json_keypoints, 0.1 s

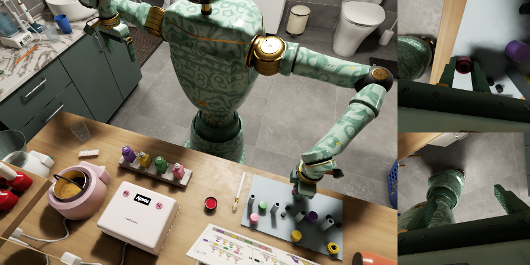R 289 -281 284, 0 0 -100, 0 -100 0, 110. L 339 511 24, 0 1 -100, 95 31 0, 29. Base. Camera 792 431 805, -50 -36 -79, -54 84 -4
{"right": {"points": [288.8, -281.1, 404.3, 288.7, -216.1, 284.2, 288.7, -346.1, 284.3]}, "left": {"points": [339.5, 510.0, 143.7, 362.2, 518.8, 23.6, 315.7, 503.6, 23.7]}, "base": [0.0, 0.0, 0.000]}

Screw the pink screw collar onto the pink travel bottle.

{"right": {"points": [288.9, -281.1, 404.2, 288.8, -216.1, 284.2, 288.8, -346.1, 284.2]}, "left": {"points": [340.6, 507.1, 158.7, 349.9, 511.7, 38.8, 331.0, 505.2, 38.7]}, "base": [0.2, -0.2, 0.000]}
